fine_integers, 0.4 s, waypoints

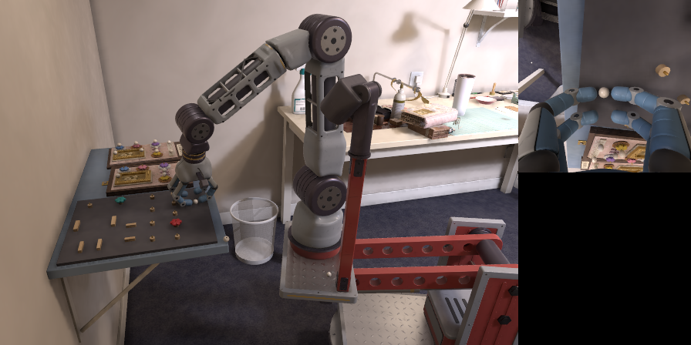R 671 100 833, 14 -20 -97, 82 57 0, 18, tips 19 -17 130, 18 17 131, -18 17 130, -18 -17 131. Base. Camera 387 1019 1382, 9 -89 -44, -99 -11 0
67140,10027,83258,13555,25774,-1697,1760,1869,-1693,13035,1842,1667,13059,-1842,1655,13016,-1842,-1684,13073,0,0,0

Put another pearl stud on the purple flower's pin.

67143,9929,83164,13562,25773,-1692,913,1869,-1193,13035,1842,1167,13059,-1842,1255,13016,-1842,-1184,13073,22,5,2
